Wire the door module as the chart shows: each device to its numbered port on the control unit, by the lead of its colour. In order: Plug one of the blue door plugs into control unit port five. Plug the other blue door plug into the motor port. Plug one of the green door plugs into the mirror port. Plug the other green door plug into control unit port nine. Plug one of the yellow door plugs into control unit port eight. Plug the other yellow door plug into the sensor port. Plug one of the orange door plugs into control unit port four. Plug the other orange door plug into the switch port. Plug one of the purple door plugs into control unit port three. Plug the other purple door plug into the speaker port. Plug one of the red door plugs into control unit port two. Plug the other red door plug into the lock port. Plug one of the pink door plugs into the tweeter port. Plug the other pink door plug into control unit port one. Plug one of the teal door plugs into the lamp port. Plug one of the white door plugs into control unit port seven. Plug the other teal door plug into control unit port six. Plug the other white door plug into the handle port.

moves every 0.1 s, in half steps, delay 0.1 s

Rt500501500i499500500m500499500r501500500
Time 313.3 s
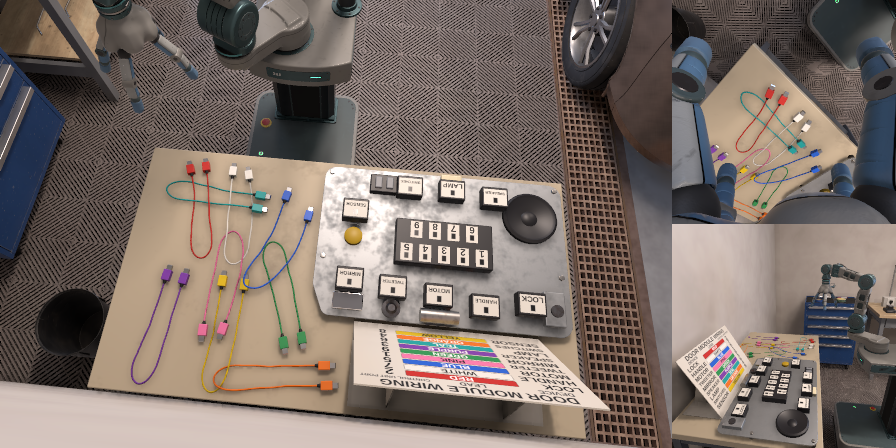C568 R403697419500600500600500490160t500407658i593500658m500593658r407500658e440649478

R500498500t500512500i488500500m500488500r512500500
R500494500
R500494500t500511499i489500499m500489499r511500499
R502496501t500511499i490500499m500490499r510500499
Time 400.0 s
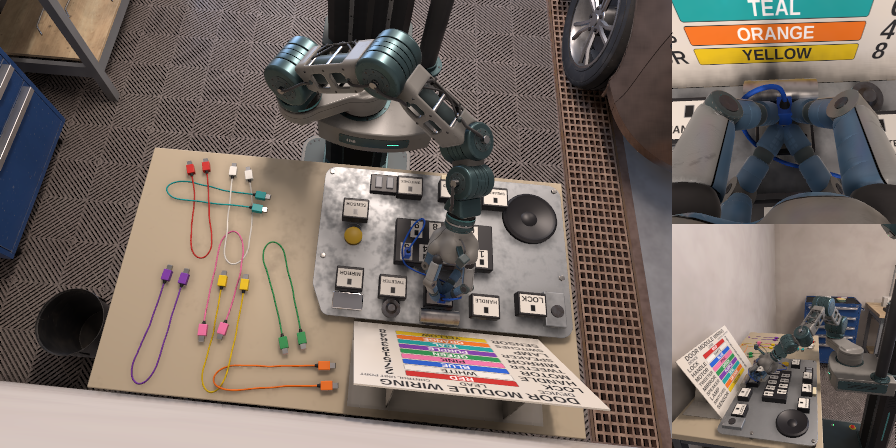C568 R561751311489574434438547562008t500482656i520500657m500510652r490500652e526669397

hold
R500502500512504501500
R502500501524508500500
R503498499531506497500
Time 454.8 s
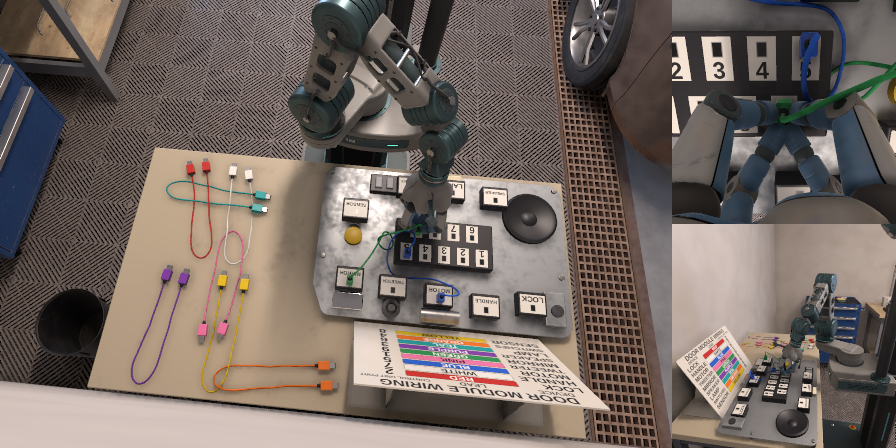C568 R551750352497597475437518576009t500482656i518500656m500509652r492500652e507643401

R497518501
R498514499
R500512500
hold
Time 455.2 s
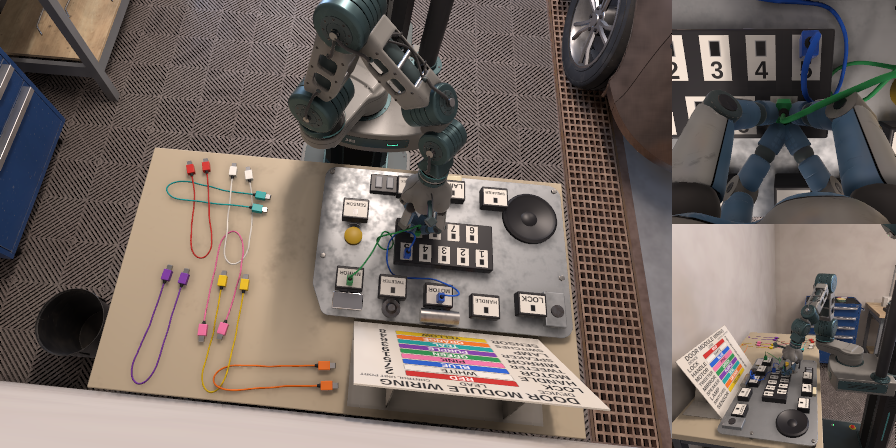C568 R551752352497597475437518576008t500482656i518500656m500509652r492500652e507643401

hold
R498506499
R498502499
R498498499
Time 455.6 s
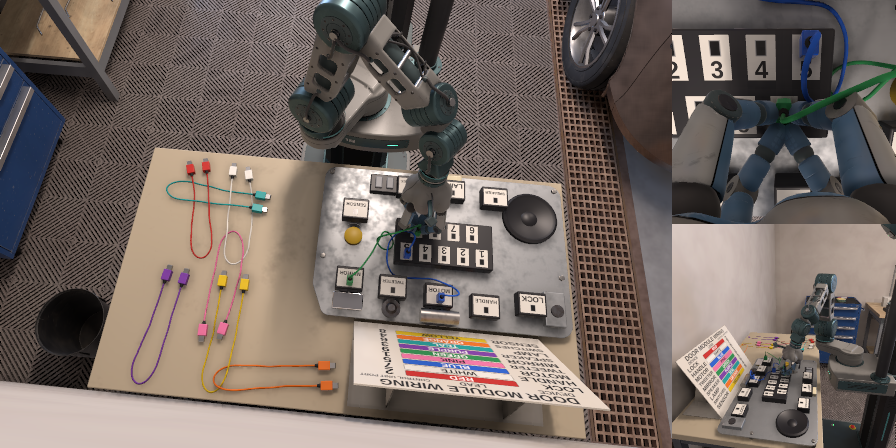C568 R551751352497597475437518576009t500482656i518500656m500509652r492500652e507643401

R500496500
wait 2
Ri469500479m500478484
R500496500
R500494500
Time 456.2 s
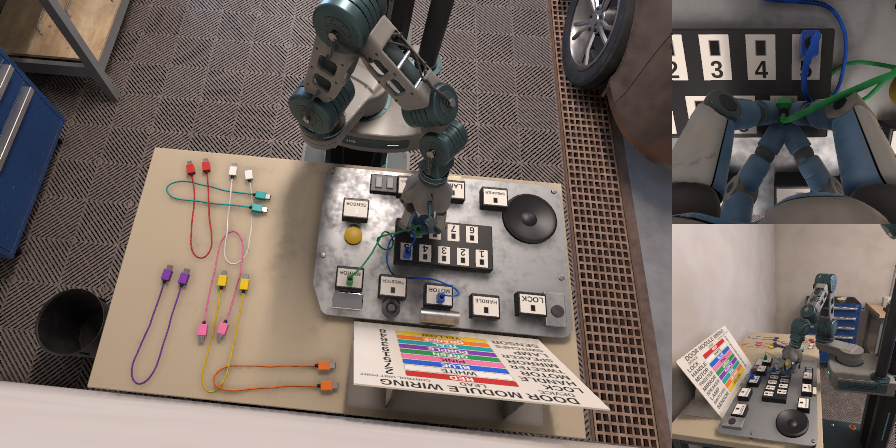C568 R550751352497597476437517576009t500482656i518500656m500509652r492500652e507643401

hold
hold
Rt500521488i470500480m500479485r521500485
Rt500514492i478500486m500487491r512500491
Rt500500498i496500497m500505501r494500501
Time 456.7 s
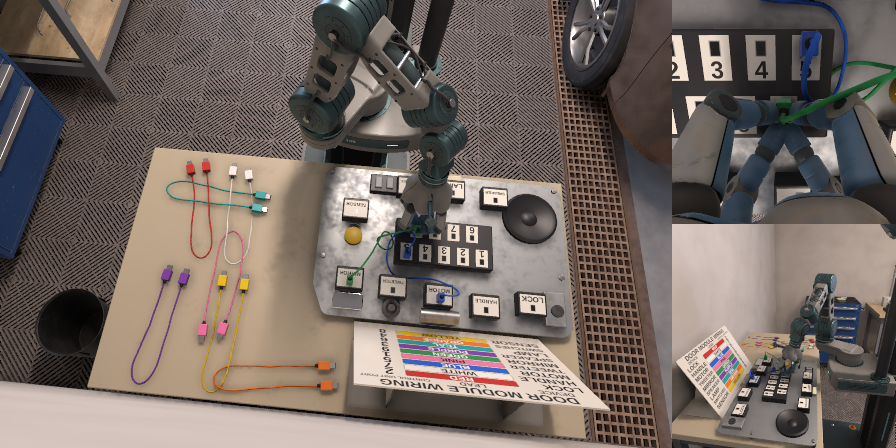C568 R550751352497597476437517576009t500482656i518500656m500509652r492500652e507643401

Rt500491501i509500501m500518505r481500505
Rt500490501i511500501m500519505r480500505
Rt500490502i511500502r485500504
Rt500496501i509500501
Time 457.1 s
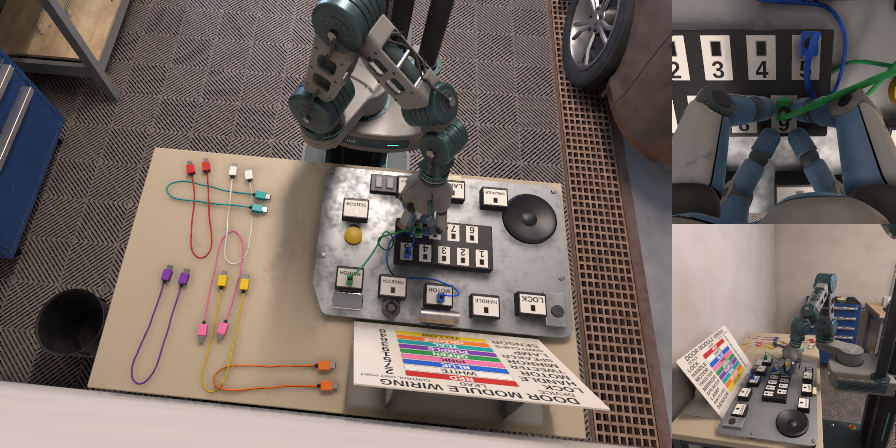C568 R551750352498597476437517576030t500474657i524500657m500523656r478500656e507643401

Ri506500501
Rt500501500m500501500
hold
Ri501500500
hold
Ri499500500
hold
Ri498500500
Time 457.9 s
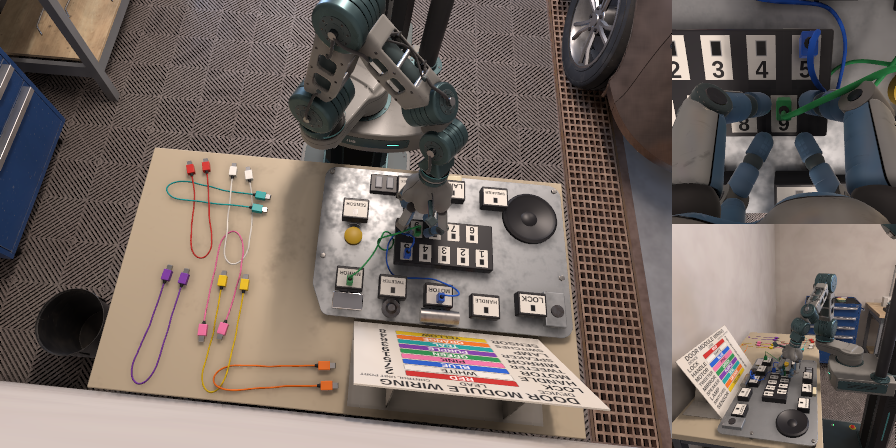C568 R550751352497597476437517576040t500470658i531500657m500529657r471500658e507643401

hold
R498502499i499500500
Ri499500500
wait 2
R500480500497500493500t500499500i501500500m500501500r499500500
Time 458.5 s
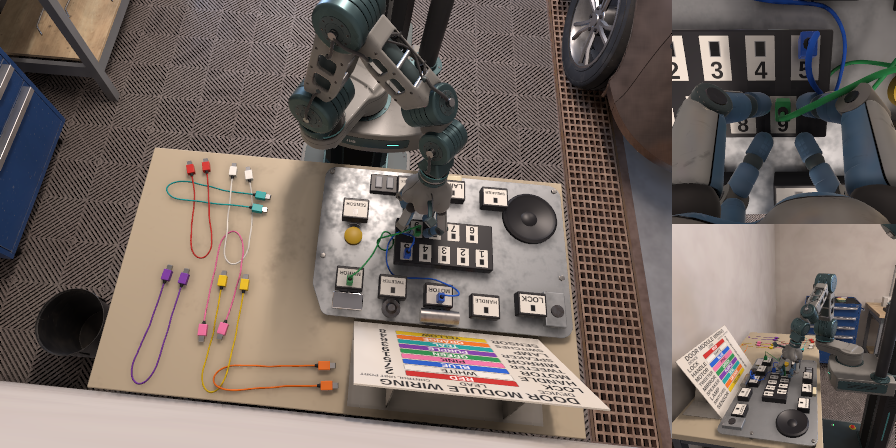C568 R550751352497597476437517576040t500470658i529500657m500529657r471500658e507643401

R500458500494500488500i502500500
R496428502489500478500r499500500
R492410502484506470500
R473416493488526468500
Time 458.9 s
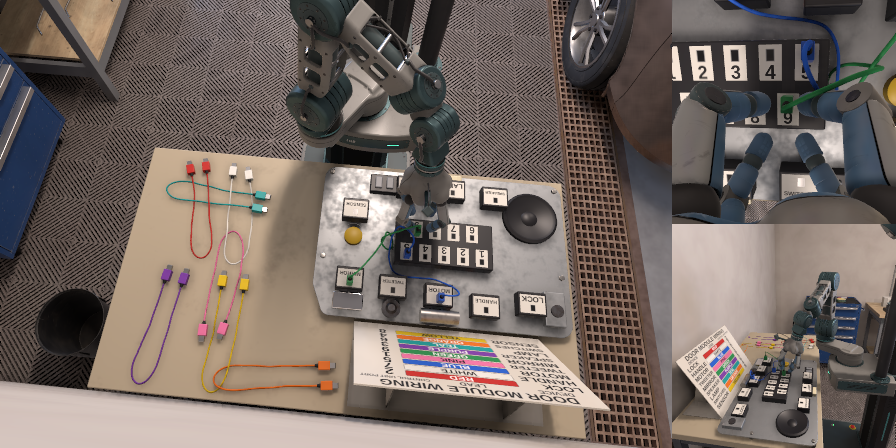C568 R550737352511594468442533575042t500469658i531500657m500530657r470500658e492642410

R451438486499548470500
R446462480508562474500
R450476480513568477500
R457488485515570479500
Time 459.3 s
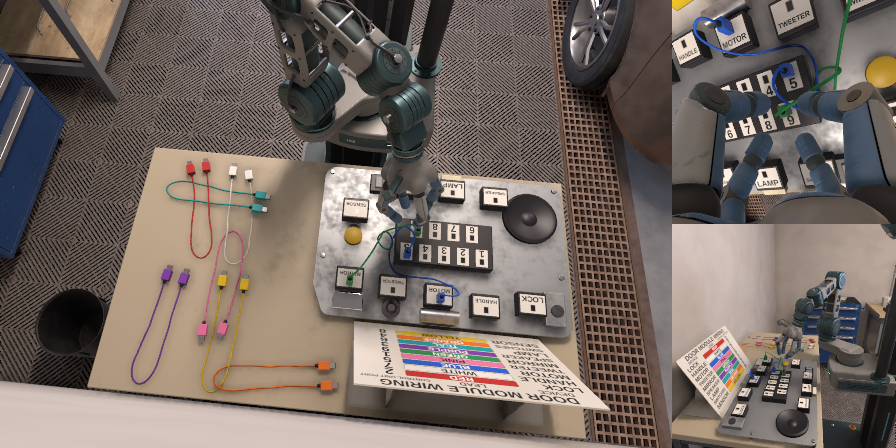C568 R541728349516592464478539590042t500469658i531500657m500530657r470500658e483642418

R460492484515570479500
R463494487516568480500
R465494488517568483500
R467496487519570484500
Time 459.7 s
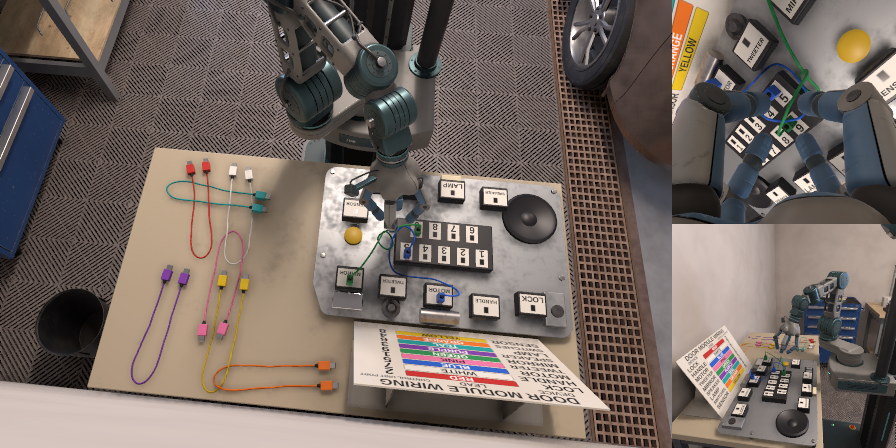C568 R532726347513594468530527591042t500469658i531500657m500530657r470500658e482642421

R466496486517570485500
R466496486517570485500
R467498487519570486500
R467498487518570488500
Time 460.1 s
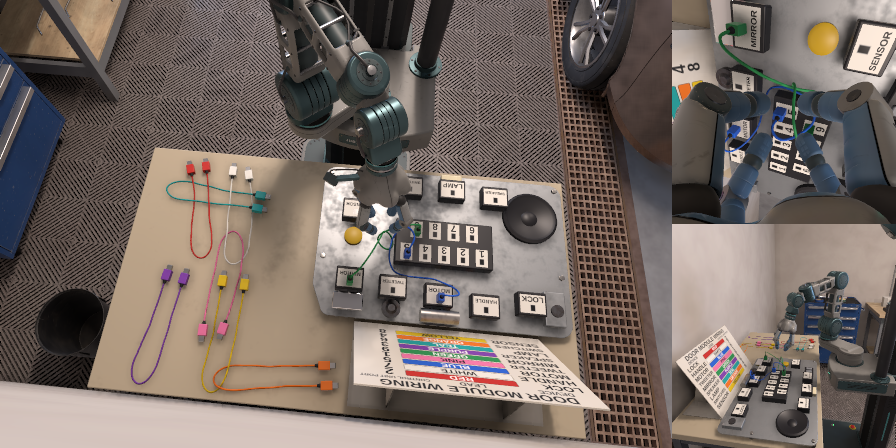C568 R525725344509596474574510566042t500469658i531500657m500530657r470500658e484642420

R466498486517572490500
R466498486517572490500
R466498486516570491500
R466498486516570491500e501502477
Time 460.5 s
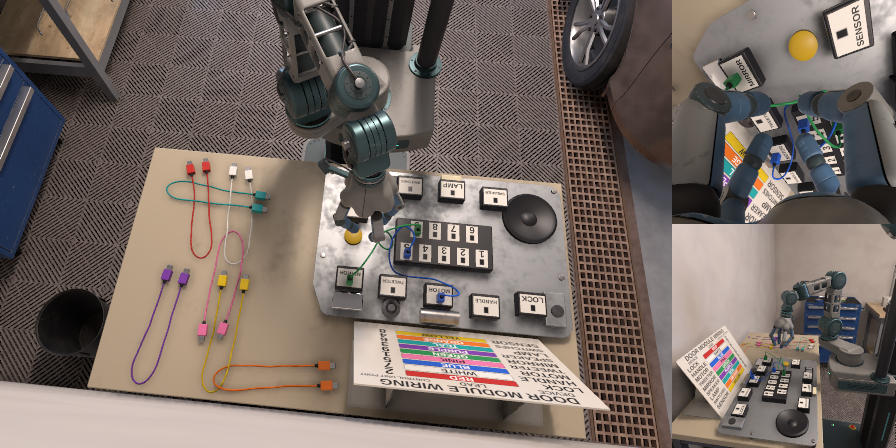C568 R517725341506599484599496514042t500469658i531500657m500530657r470500658e487642416

R465500488517572493500
R462500488518572495500
R466500486517572497500
R466500486517572497500
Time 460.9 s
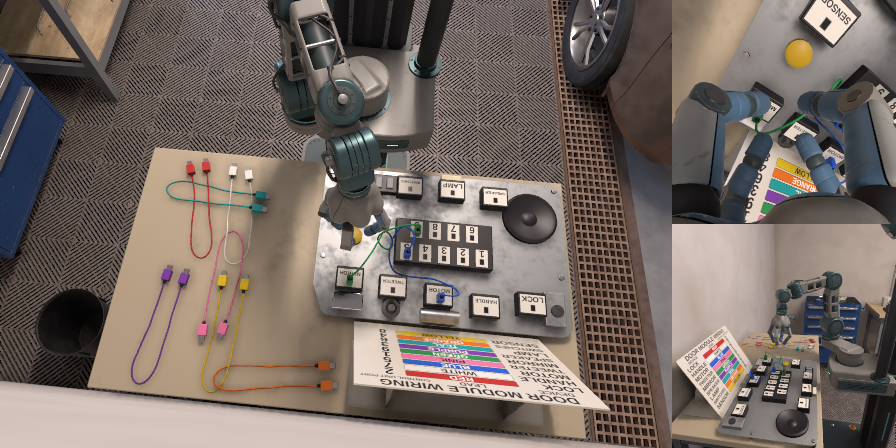C568 R510725339504600493594493468042t500469658i531500657m500530657r470500658e487642412

R463500487517572497500
R463500487516572499500
R464500485517572500500
R461500485518572503500
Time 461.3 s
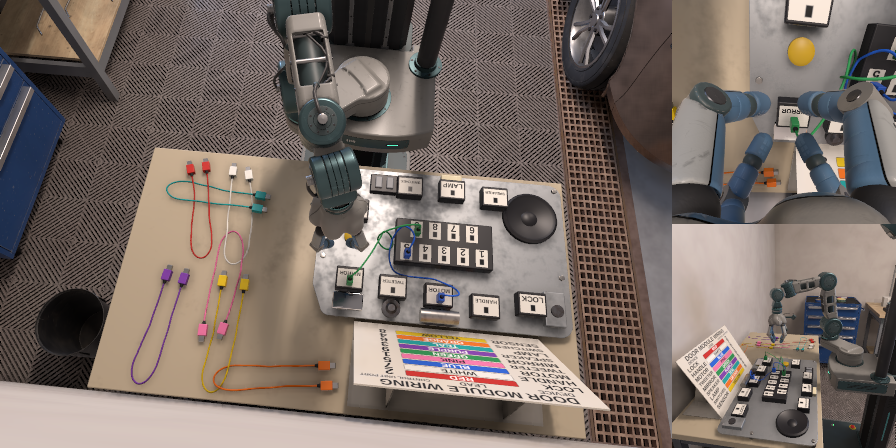C568 R503725337505600502565499424042t500469658i531500657m500530657r470500658e487643405

R461502485518572503500
R461502485517572504500
R461500485517572507500
R460500484517570507500e491510457
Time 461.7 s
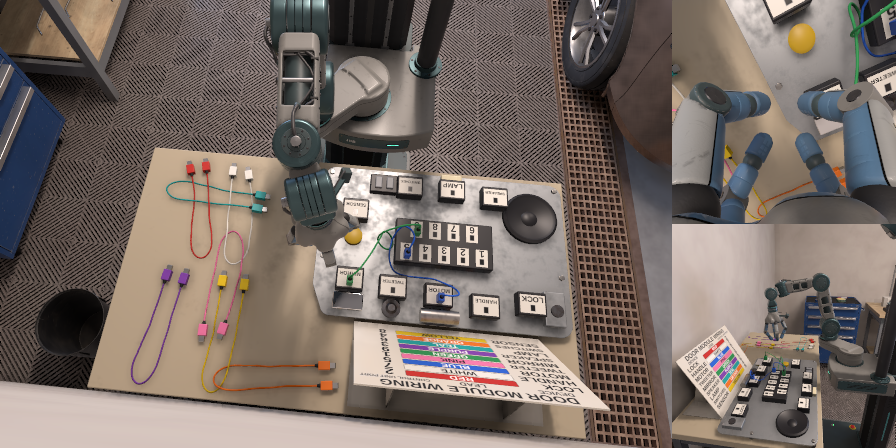C568 R494725334507599512517511402042t500469658i531500657m500530657r470500658e487644397

R460502484518570510500e491512457
R459502486518572513500
R461502485518570513500
R461502483517570514500
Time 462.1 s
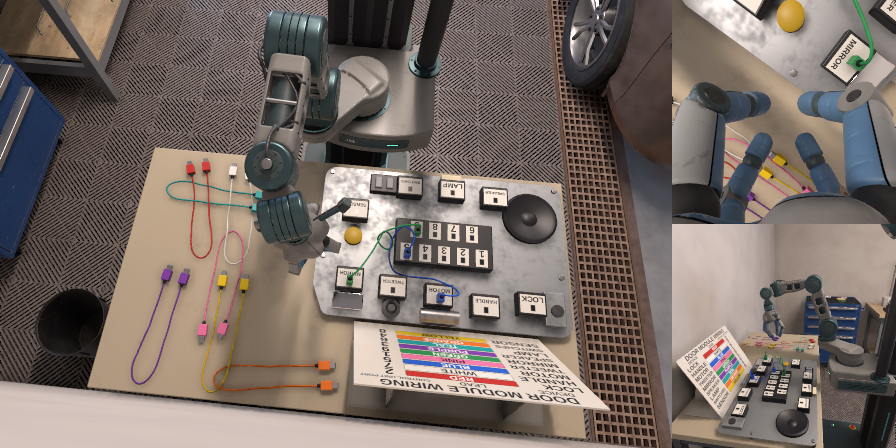C568 R485725331509597522460524412042t500469658i531500657m500530657r470500658e486647385

R457504485517570517500
R457504485518570520500
R458504483520568521500
R456506482520568524500
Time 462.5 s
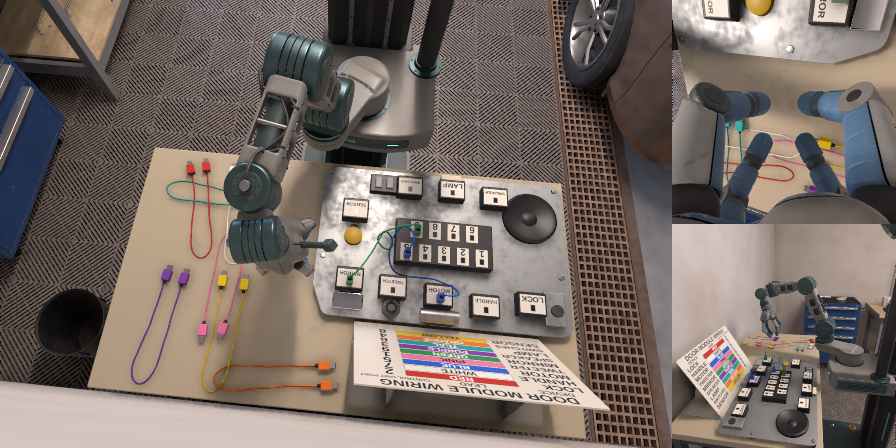C568 R477726328510595529423526442042t500469658i531500657m500530657r470500658e486649378

R456508482519566525500
R456510482517566529500
R458512483517566531500
R457516485517564531500
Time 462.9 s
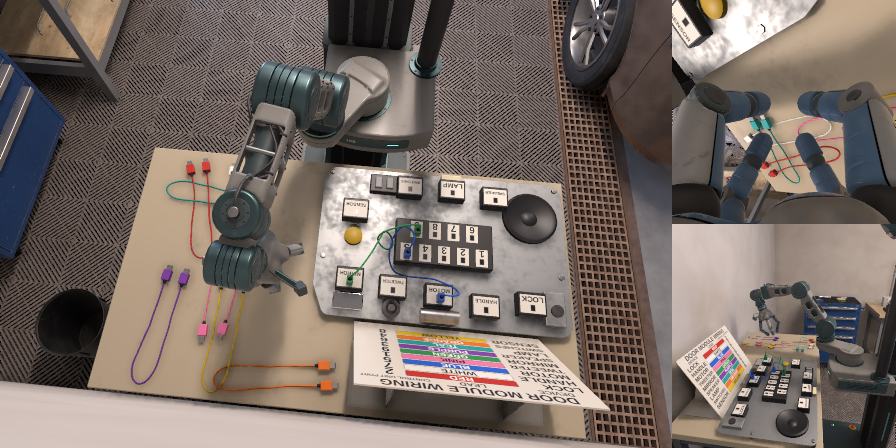C568 R468728325510592538402515489042t500469658i531500657m500530657r470500658e481656370

R457520485516562533500
R458524483517562536500
R459530486515562537500
R456540487514562539500
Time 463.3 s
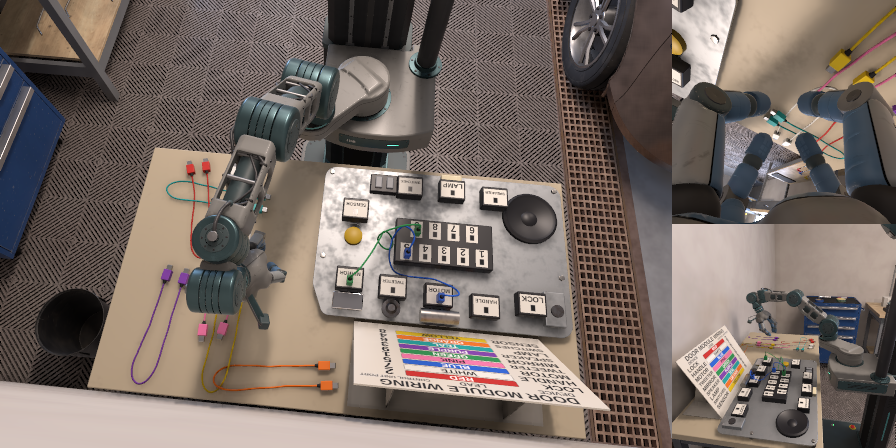C568 R459732322507589546407489535042t500469658i531500657m500530657r470500658e472670363

R457550485513558541500
R461566485514548536500e484584457
R470576487513536526500e495574455
R483564493509520516500e498552467
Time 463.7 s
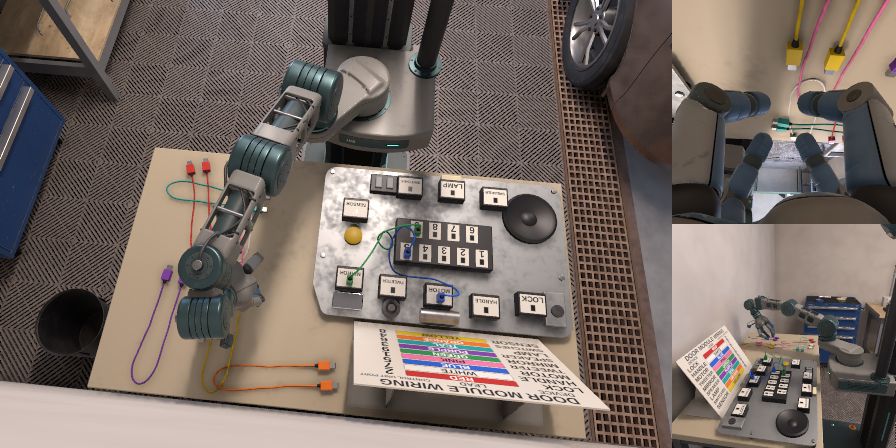C568 R449745319503584554436460566042t500469658i531500657m500530657r470500658e467690352

R495544497505508506500e503536482
R500520500
hold
R501500498
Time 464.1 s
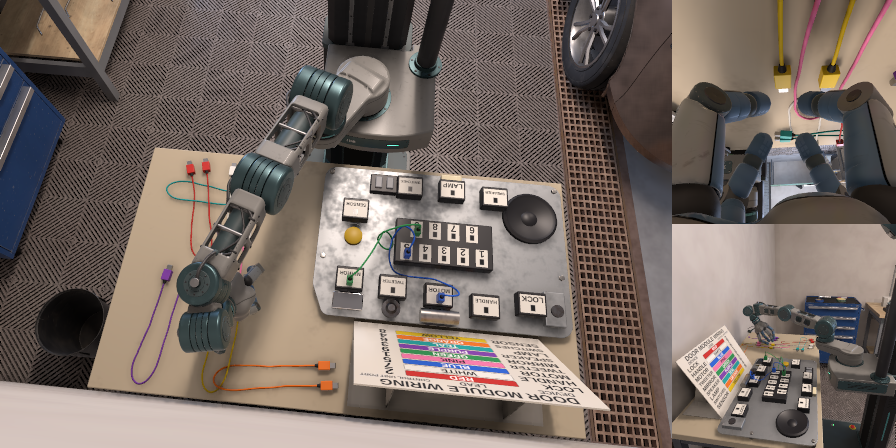C568 R448751319503583556440457567042t500469658i531500657m500530657r470500658e467695349

hold
hold
R498510506499498497500
R498518513497496493500
R495526514497496493500
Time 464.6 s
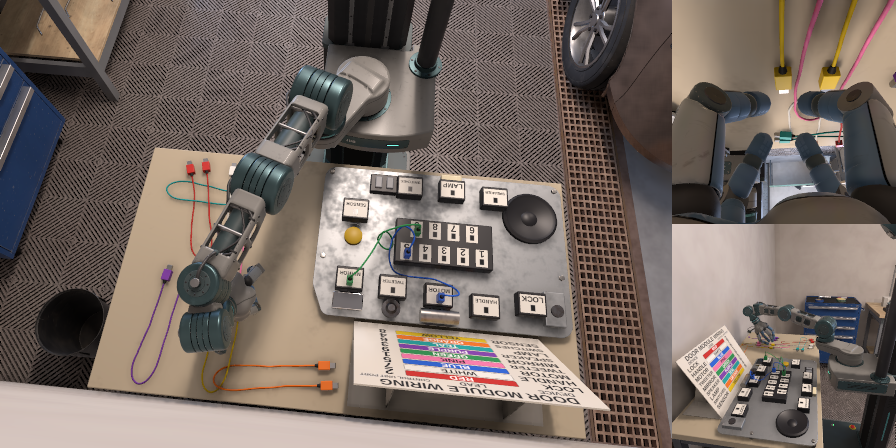C568 R448752319503583556439457567042t500469658i531500657m500530657r470500658e467694350

R499528509497496493500
R501528503
R500522500
R499516502
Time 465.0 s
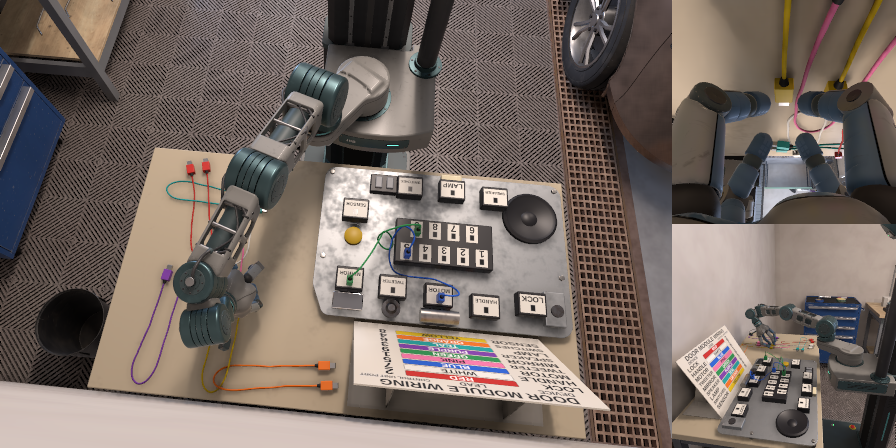C568 R448758321505583555435461565042t500469658i531500657m500530657r470500658e464694352

R502512501
R506506499
R513502499
R517500497
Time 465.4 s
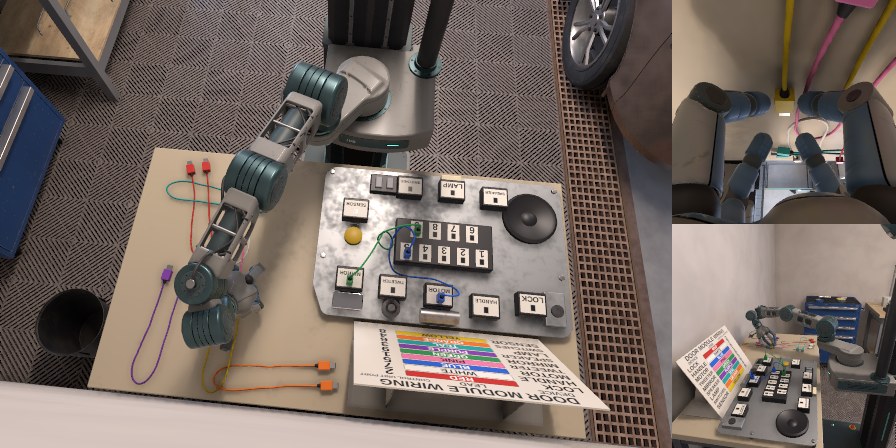C568 R448760321505584555435461566042t500469658i531500657m500530657r470500658e464696352

R516500499
R510504500
R504508501
R500508500
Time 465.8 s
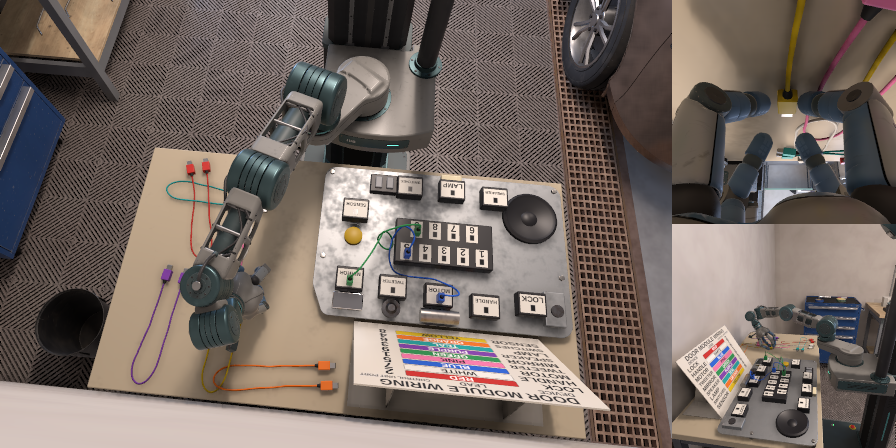C568 R451761321505584555435461566042t500469658i531500657m500530657r470500658e465695352

R497506501t500506500i494500500m500494500r506500500
R497504498t500512500i489500500m500488500r512500500
R497504498t500512500i489500500m500488500r512500500
R501504496t500501500i497500500m500495500r502500500
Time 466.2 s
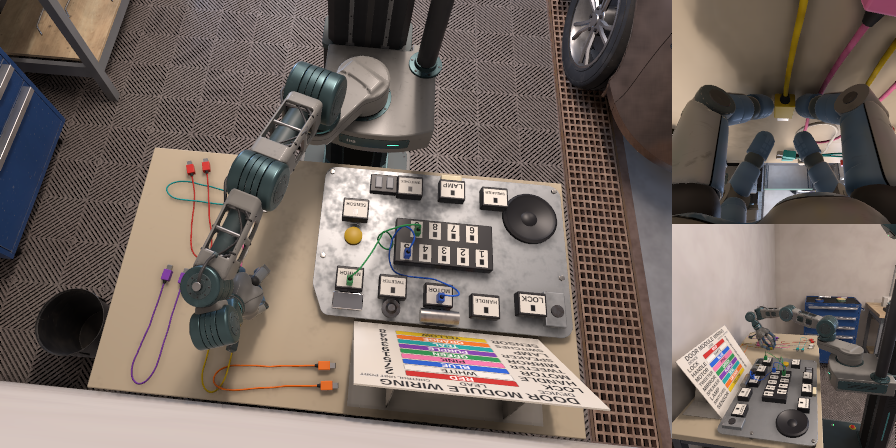C568 R451762320505584555435461566027t500477658i525500658m500523658r477500658e465696351

Rt500506495i490500494m500493495r508500495
Rt500514491i479500488m500484489r517500489
Rt500519489i472500483m500478485r524500484
Ri474500485r517500489
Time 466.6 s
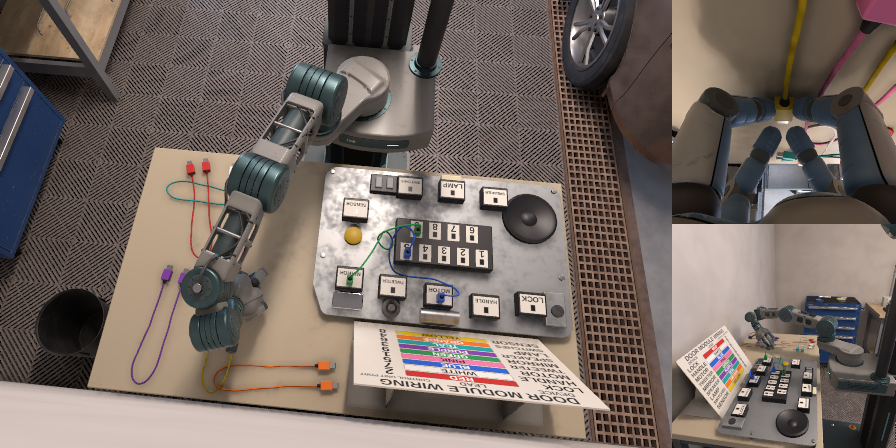C568 R451762320505584555435461566016t500478657i523500657m500513653r486500653e465697351

Rt500517491i474500485m500488492
Rt500516492r512500492
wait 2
R500484500
R500462500497500501500
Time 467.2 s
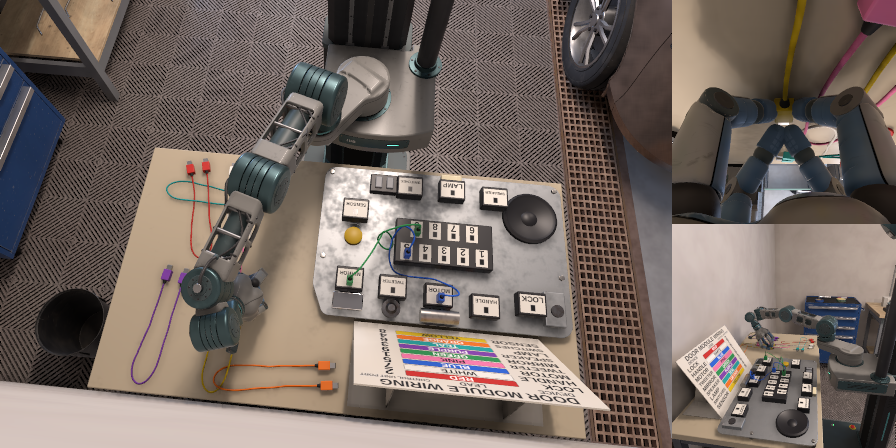C568 R451762320505584555435461566012t500479656i523500656m500509650r491500651e465697351

R500428500492498502500t500511495i481500490m500495498r505500497
R498398499487498501500t500505498i489500495m500503502r498500501
R496376492478498500500t500506498i487500494m500501501r499500501
R493370485467498499500t500509496i484500492m500497498r503500498
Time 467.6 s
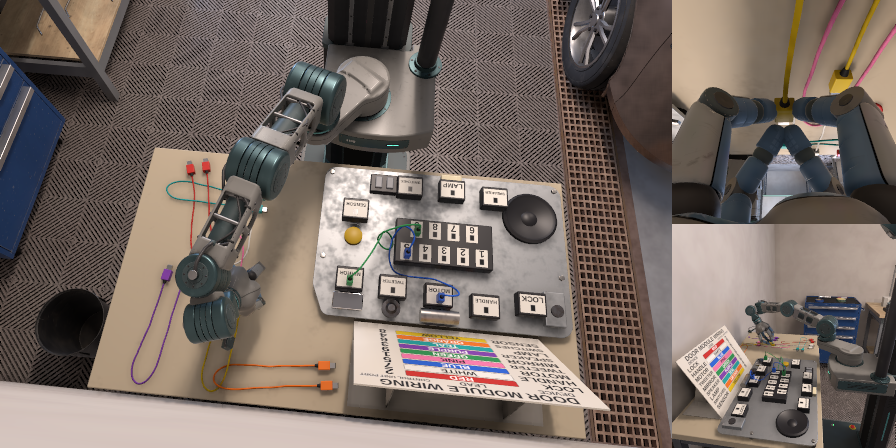C568 R451749320504587550435464567013t500478656i523500657m500511651r489500651e466685354

R488376479457500499500t500512495i481500490m500493496r507500496
R484386474454502500500t500514493i478500488m500491494r510500494
R481398468452498503500t500512494i480500490m500494496r507500496
R485404463449492506500t500509496i484500493m500498499r503500499
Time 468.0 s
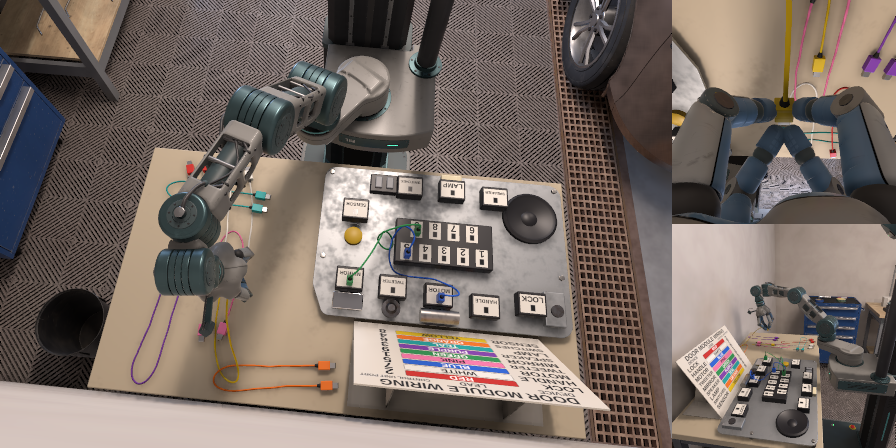C568 R448723315504597523435485574013t500478656i523500656m500510651r490500651e470664366

R482404466450486512500t500511495i481500490m500495497r505500497e547438559
R486402468453480519500t500513494i478500488m500492495r508500495
R488398468456476525500t500514493i475500486m500490494r511500493
R485398473457472531500t500516492i473500485m500487493r513500492
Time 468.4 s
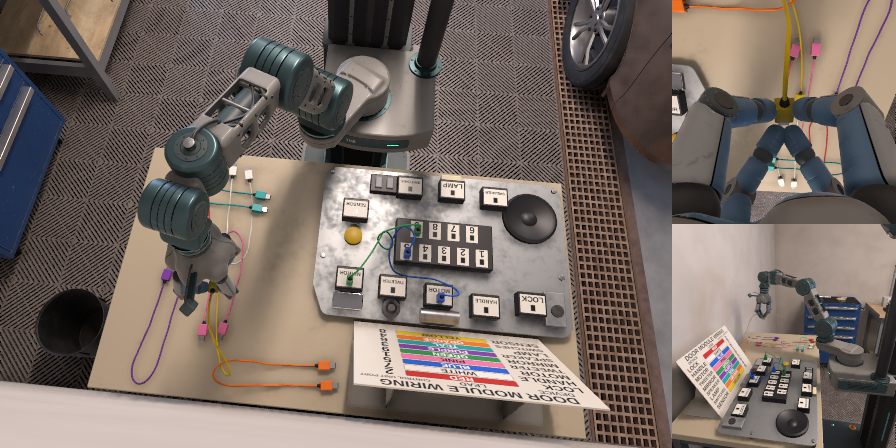C568 R445703307495599488428505569013t500478656i523500656m500510651r490500651e478651379

R490394479461470539500t500514493i476500487m500490494r510500494
R494388484467468545500t500516492i473500485m500488493r512500492
R496382488472466551500m500488492
R498382492477466555500
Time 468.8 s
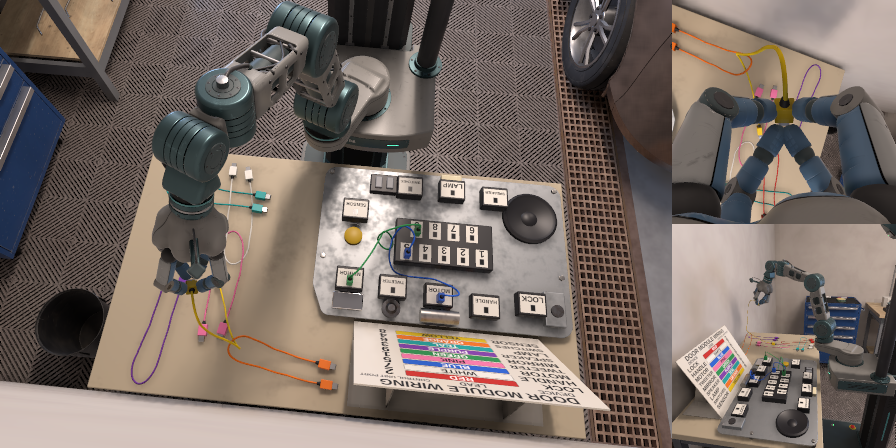C568 R442680301476588458414501550012t500479656i523500656m500509651r490500651e489644390

R502388497484468555500
R503398499491472552500
R502414504497478544500
R503428509499484536500
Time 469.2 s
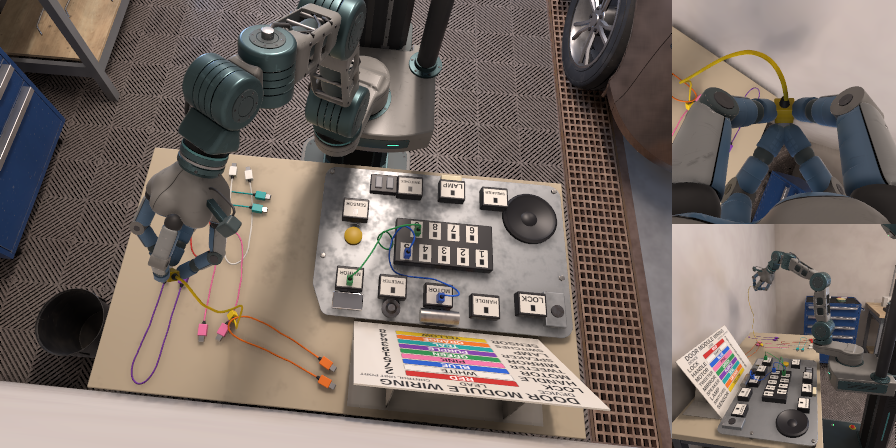C568 R441656300458569440409471531012t500479656i523500656m500509650r491500651e500642395

R504444522503488531500
R506458531505492525500
R504476522504496515500
hold
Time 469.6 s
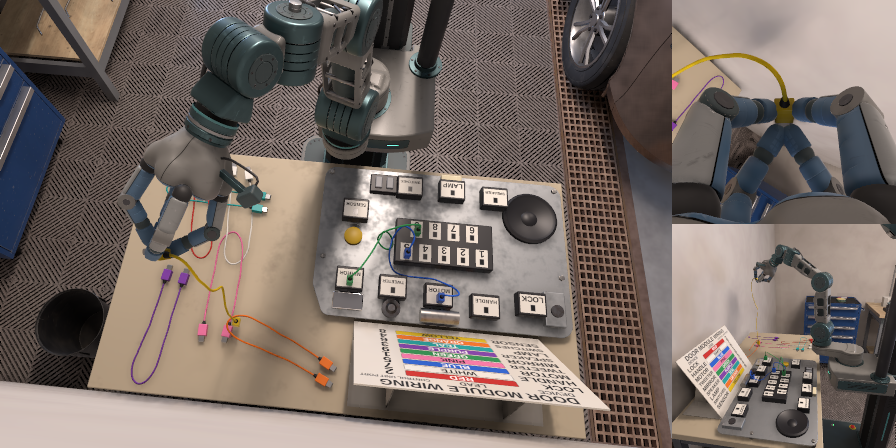C568 R442642305449558437416449521012t500479656i523500656m500509650r491500651e507642397

hold
hold
hold
Rt500513494i477501487m500492495r509500495
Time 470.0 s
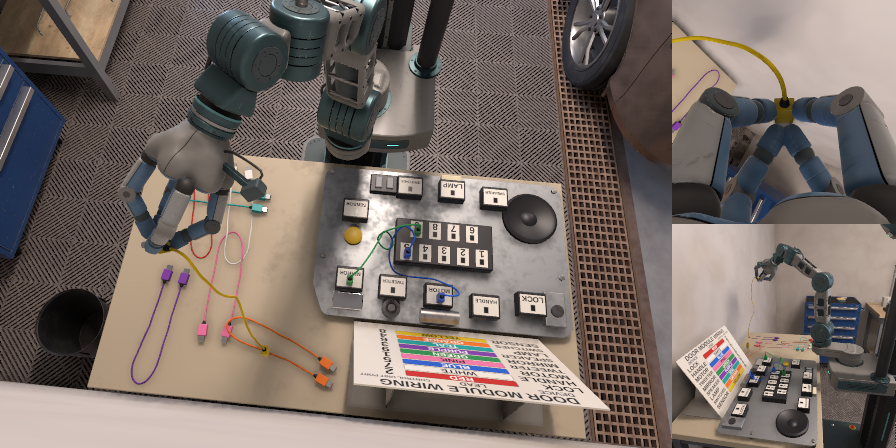C568 R442642305449558437417448520012t500479656i523500656m500509650r491500651e507642397

R500500500i477501487
Ri477501487
Ri477501487
hold
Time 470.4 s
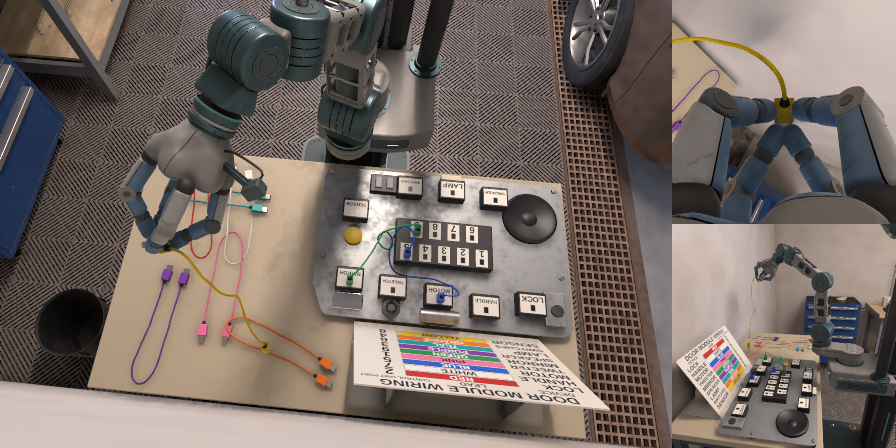C568 R442642305449558437417448520012t500479656i523500656m500510651r490500651e508642397

hold
hold
hold
hold
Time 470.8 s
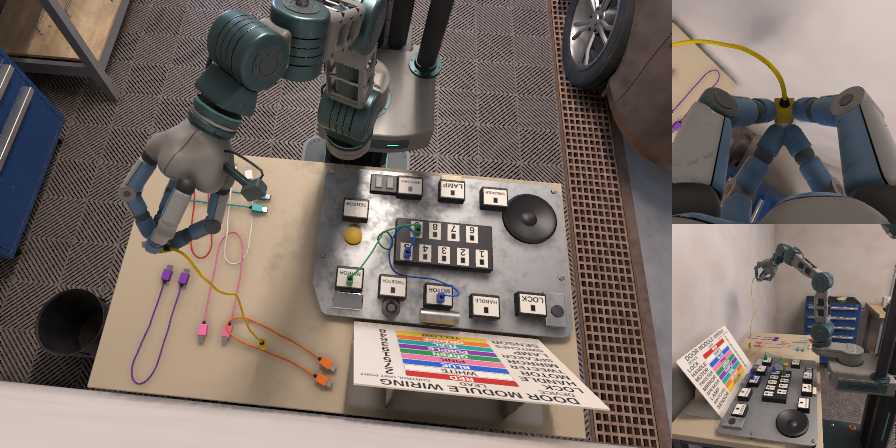C568 R442642305449558437417448520012t500479656i523500656m500510651r490500651e508642397

hold
hold
hold
hold
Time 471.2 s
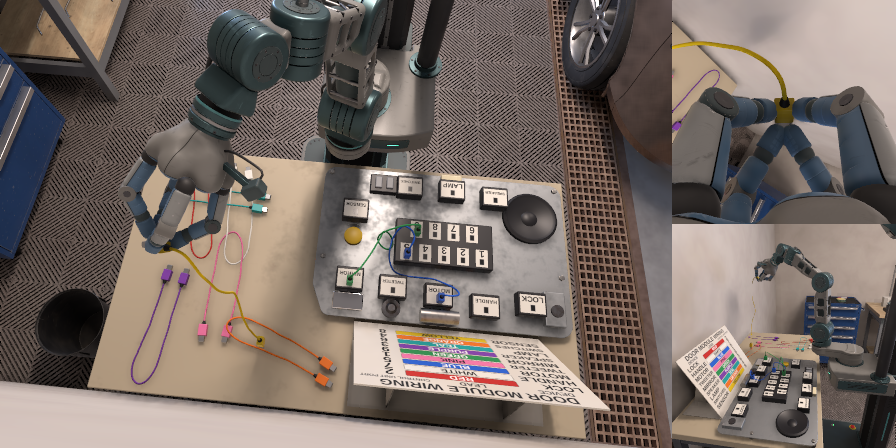C568 R442642305449558437417448520012t500479656i523500656m500510651r490500651e508642397

hold
hold
hold
hold
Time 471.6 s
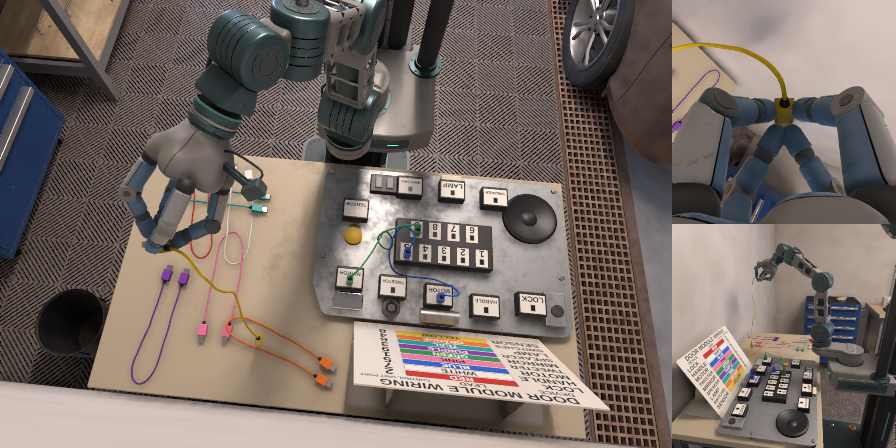C568 R442642305449558437417448520012t500479656i523500656m500510651r490500651e508642397

hold
Ri476501487
hold
hold
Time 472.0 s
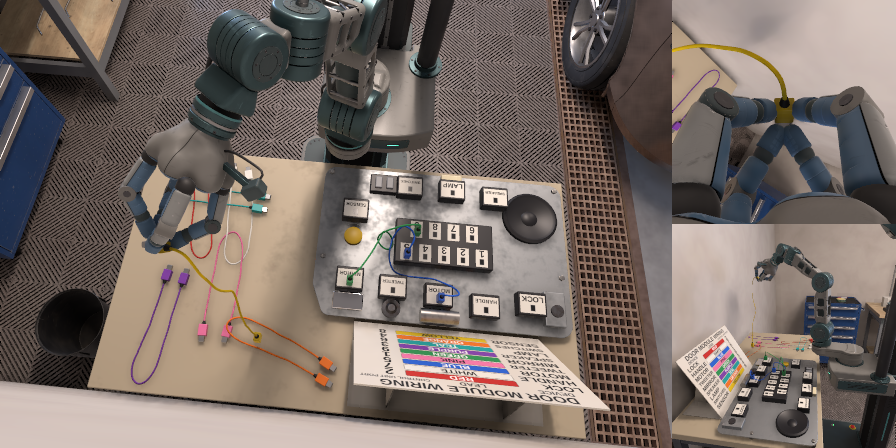C568 R442642305449558437417448520012t500478656i523500656m500510651r490500651e508642397

hold
hold
hold
Ri476501487
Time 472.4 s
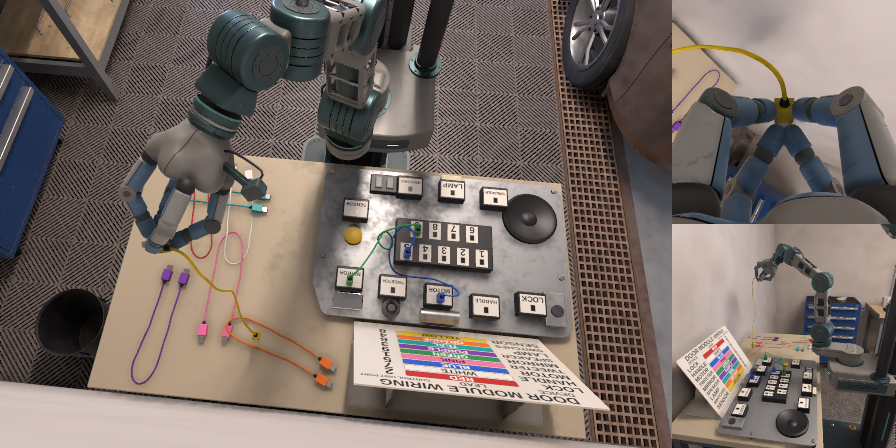C568 R442642305449558437417448520012t500478656i523500656m500510651r490500651e508642397

Rt500512494i476501486
Ri476501486
Ri476501487
Rt500513494i476501487
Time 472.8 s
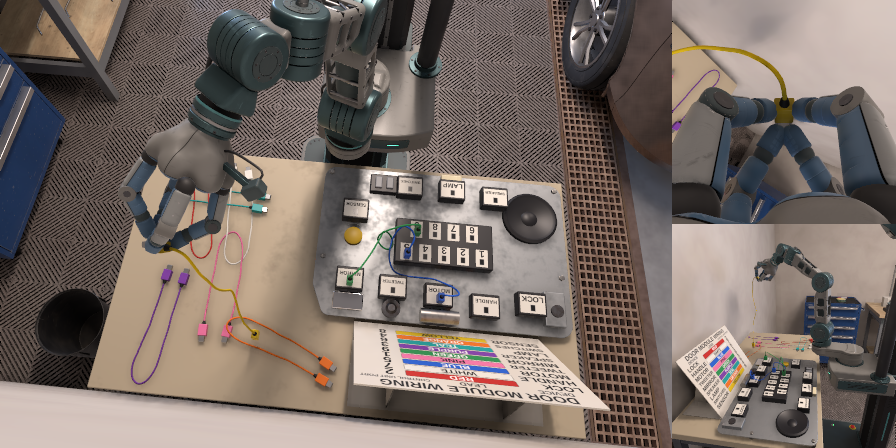C568 R442642305449558437417448520012t500478656i523500656m500510651r490500651e508642397

Ri477501487
Ri476501487
Ri476501487
Ri476501487
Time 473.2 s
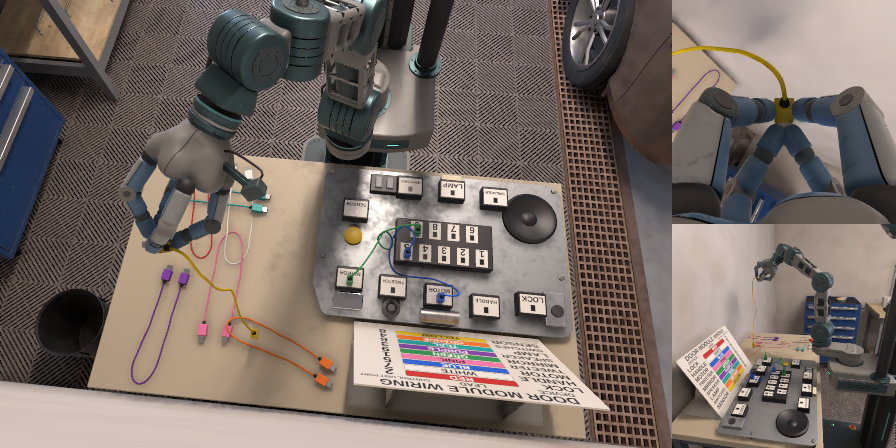C568 R442642305449558437417448520012t500478656i523500656m500510651r490500651e508642397

Ri476501487
R501500503i476501487
R501500513500502500500i476501487
R500498524i476501487
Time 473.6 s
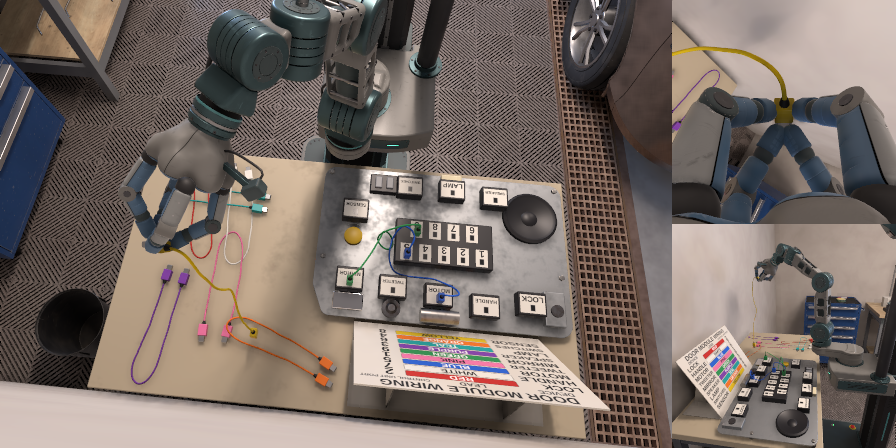C568 R442642305449558437417448520012t500478656i523500656m500510651r490500651e508642397

R502498540502504501500i476501487
R501498552502504501500i476501487
R503498556502504504500i475501486m500491494r510500494
R500498556504504505500t500515493i472501484m500488493r513500492
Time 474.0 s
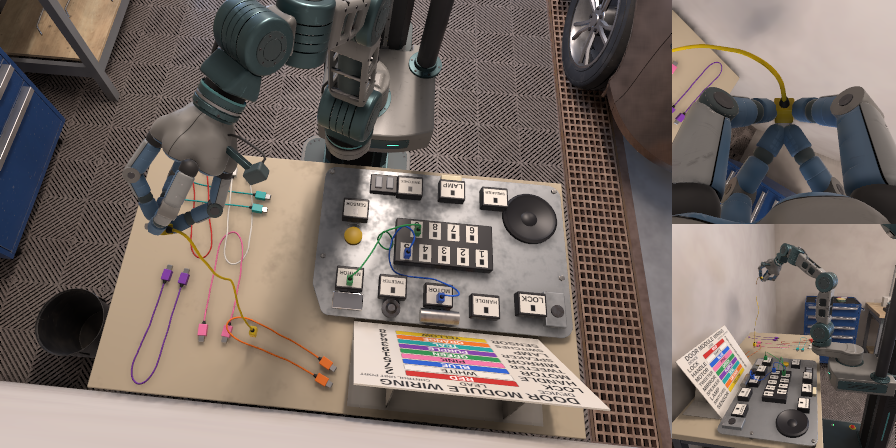C568 R442642313447558439418448522012t500478656i523500656m500510651r490500651e510642403

R501500554505504506500i472501484
R501500554505502506500i473501484
R502498557507502507500i473501484m500488492
R501498559507502507500i473501484
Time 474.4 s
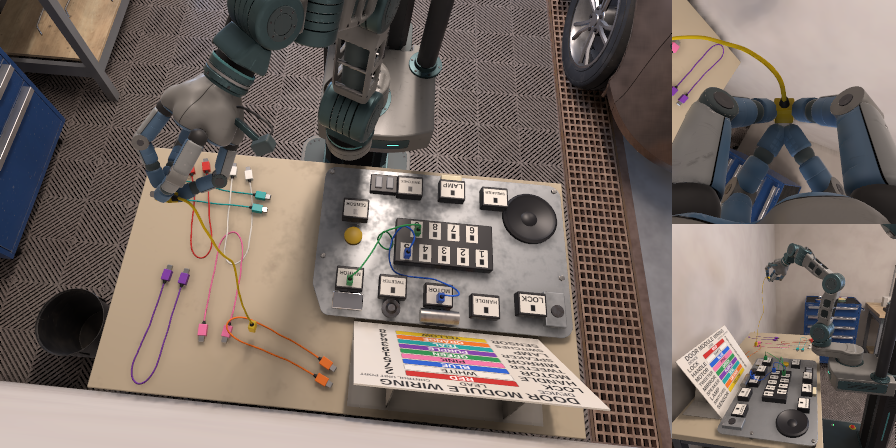C568 R443642326442557442421443522012t500478656i523500656m500509651r491500651e517643412

R504502554509502508500i472501484
R507506553510500510500i472501484
R511512551515498510500i473501484
R516518547518496510500i473501484
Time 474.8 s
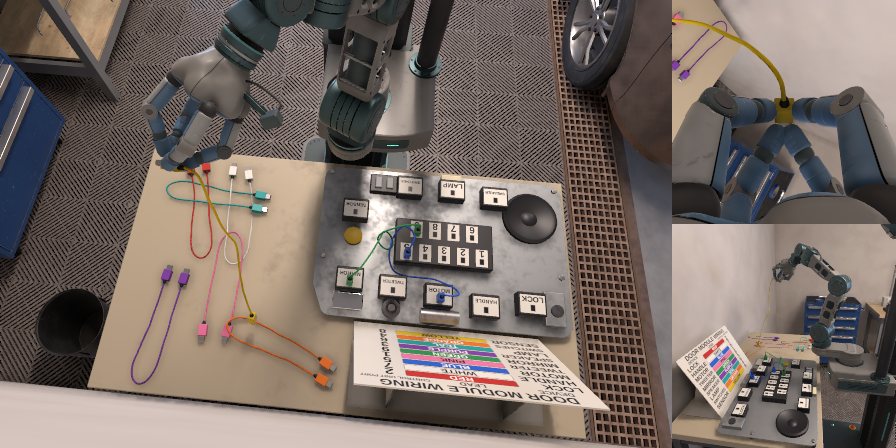C568 R443642336439557445425437519012t500478656i523500656m500509651r491500651e521644417

R524528536522490508500i472501484
R532540527524484507500i472501484
R539552517527478507500i472501484
R548560509532472507500i472501484
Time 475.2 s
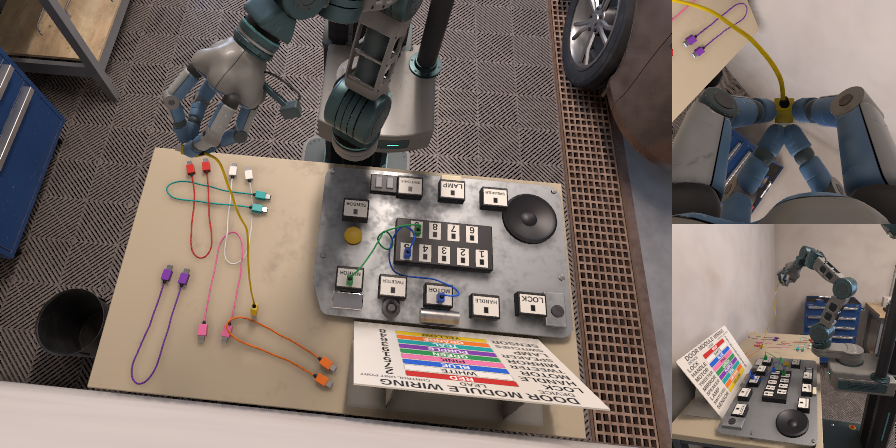C568 R449650345439561449429430501012t500478656i523500656m500509651r491500651e530648423

R557570498539464507500i472501484
R562576492543456508500i472501484
R567582488546450510500i472501484
R568586486549446510500i472501484
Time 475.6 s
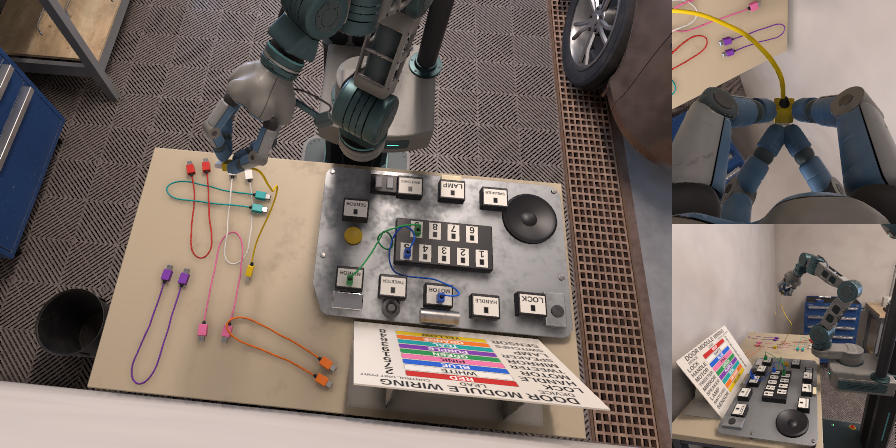C568 R460663345447570452437430467012t500478656i522500656m500509651r491500651e534649426

R569584484549444510500i472501484
R567582483549444507500i472501484
R566580485549444507500i472501483
R566578485549444507500
